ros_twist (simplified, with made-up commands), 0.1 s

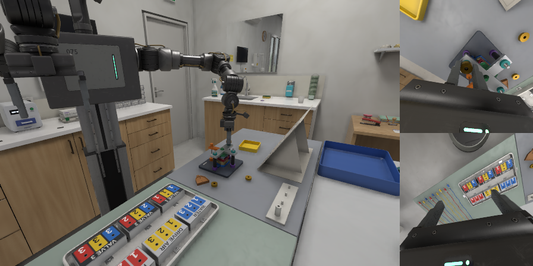R 459 -140 387, 0 0 -100, 0 100 0, 110. L 391 511 112, 0 0 -100, 70 -72 0, 27. Camera 1003 -117 465, -76 55 -33, 60 80 -3

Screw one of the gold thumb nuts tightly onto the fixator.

right_twist: {linear: {x: 0.000, y: 0.000, z: 0.000}, angular: {x: 0.00, y: 0.00, z: 0.00}}
right_gripper: {position: 0.110}
left_twist: {linear: {x: 0.000, y: 0.000, z: 0.000}, angular: {x: 0.01, y: 0.01, z: -2.17}}
left_gripper: {position: 0.000}
